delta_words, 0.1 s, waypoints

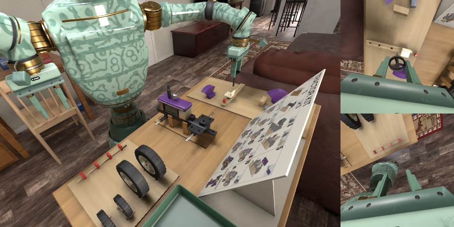R -365 266 403, 1 100 0, -77 0 -64, 47. L 264 355 720, 0 100 0, -64 0 -77, 41. Base. Camera 498, -6 61 79, 100 9 0

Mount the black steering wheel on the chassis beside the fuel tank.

R right 0 tipaway 0 L left 29 up 15 near 36 tipleft 1 close 10 B500500500
